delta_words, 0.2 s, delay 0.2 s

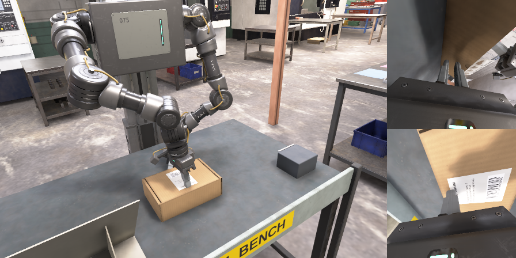R -53 585 730, 17 98 -7, -50 14 85, 0. L -133 635 872, -12 34 -93, 21 -91 -36, 14. Base. Camera 680, -2 45 89, 100 5 0

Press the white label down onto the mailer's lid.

R left 20 down 1 away 33 tipaway 0 open 1 L right 2 down 2 near 2 tipaway 0 B500500500
